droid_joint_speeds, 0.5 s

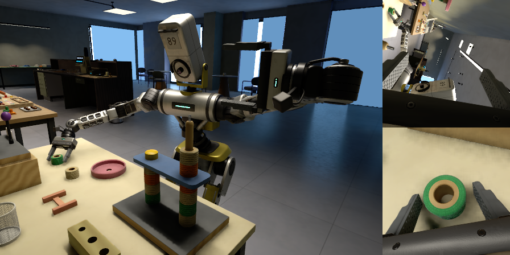R joints 140 116 -144 68 -55 57 -80, 347 -614 23, 71 29 -64, 39 -92 1, 78. L joints -55 129 51 38 26 108 -161, 480 343 499, -1 -100 2, 14 2 99, 110. Torso joints 279. Base. Camera 972 534 533, -83 -47 -28, -50 87 2

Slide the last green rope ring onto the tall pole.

[0.00, 0.00, 0.00, 0.00, 0.00, 0.00, 0.00, 0.76, 0.00, 0.00, 0.00, 0.00, 0.00, 0.00, 0.00, 0.00, 0.000, 0.000, 0.000, 0.000]
